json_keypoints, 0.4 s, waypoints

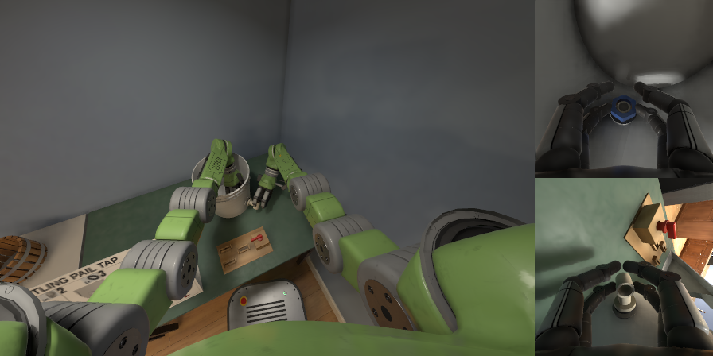R 483 -36 70, -57 41 -71, -60 38 70, 1, tips 18 -11 143, 18 7 142, -18 19 146, -18 -18 146. L 536 54 69, -42 -16 -89, 81 -50 -29, 27, tips 18 21 147, 18 -21 146, -18 -23 147, -18 23 147. Base. Camera 107 -11 815, 57 -9 -82, -15 -99 0
{"right": {"points": [552.0, -85.3, 155.0, 489.6, -40.3, 62.3, 476.8, -32.1, 77.3], "thumb": [18.3, -10.7, 143.0], "index": [18.4, 6.6, 141.7], "middle": [-18.4, 19.1, 145.8], "ring": [-18.4, -18.3, 145.6]}, "left": {"points": [586.8, 73.9, 175.6, 555.1, 42.7, 61.8, 517.2, 66.0, 75.4], "thumb": [18.4, 21.3, 146.8], "index": [18.4, -21.2, 146.4], "middle": [-18.4, -23.3, 146.7], "ring": [-18.4, 23.4, 146.8]}, "base": [0.0, 0.0, 0.000]}

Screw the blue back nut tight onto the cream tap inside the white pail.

{"right": {"points": [553.3, -86.0, 156.0, 502.0, -48.1, 50.3, 467.0, -25.8, 91.4], "thumb": [18.3, -30.8, 146.3], "index": [18.4, 29.8, 146.2], "middle": [-18.4, 29.7, 146.3], "ring": [-18.4, -29.4, 146.1]}, "left": {"points": [586.1, 74.4, 176.2, 554.6, 43.9, 62.1, 517.0, 66.9, 75.6], "thumb": [18.4, 21.4, 146.9], "index": [18.4, -21.1, 146.6], "middle": [-18.4, 13.7, 129.7], "ring": [-18.4, -13.5, 128.8]}, "base": [-0.1, -0.2, -0.001]}
